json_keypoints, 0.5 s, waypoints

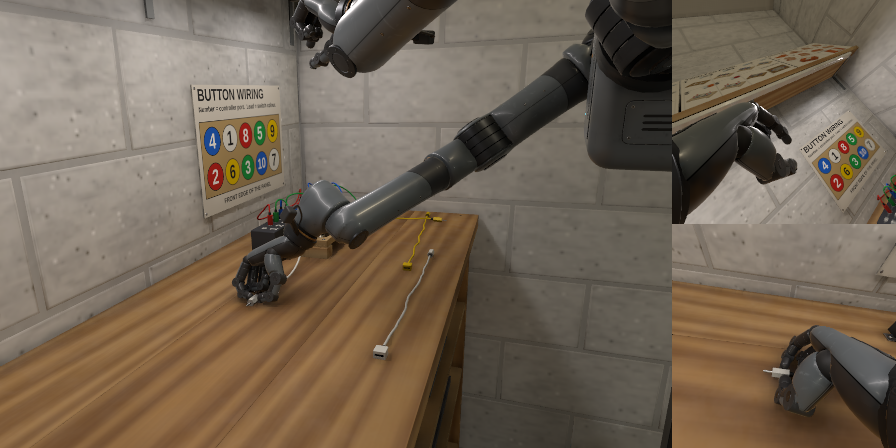R 640 186 858, -1 46 -89, 98 -15 -9, 0, tips 17 34 106, 25 57 108, 6 44 69, -13 40 61. L 538 125 1293, 71 -41 -57, -49 29 -82, 12, tips 17 -27 123, 25 -66 125, 6 -43 74, -13 -40 66. Base. Camera 153 840 1226, 42 -87 -27, -90 -43 -2
{"right": {"points": [642.0, 130.3, 964.5, 630.3, 187.5, 859.2, 650.2, 184.5, 857.3], "thumb": [17.3, 33.5, 106.3], "index": [24.8, 56.6, 108.1], "middle": [5.6, 43.8, 69.0], "ring": [-13.2, 40.4, 61.3]}, "left": {"points": [451.9, 173.7, 1361.3, 529.8, 129.1, 1280.0, 545.3, 120.0, 1306.0], "thumb": [16.9, -26.7, 123.3], "index": [25.3, -66.3, 125.0], "middle": [5.6, -43.5, 74.5], "ring": [-13.1, -40.2, 66.3]}, "base": [0.0, 0.0, 0.000]}

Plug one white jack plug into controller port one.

{"right": {"points": [643.1, 129.5, 968.4, 631.3, 186.5, 863.0, 651.0, 183.6, 861.1], "thumb": [18.1, 35.7, 106.1], "index": [24.8, 53.5, 106.9], "middle": [5.6, 43.8, 70.1], "ring": [-13.3, 41.1, 61.8]}, "left": {"points": [452.9, 173.8, 1361.0, 530.6, 129.3, 1279.4, 546.4, 120.1, 1305.8], "thumb": [16.3, -26.7, 123.3], "index": [25.3, -66.4, 125.1], "middle": [5.6, -43.5, 74.6], "ring": [-13.3, -40.2, 66.4]}, "base": [-0.1, 0.0, -0.001]}
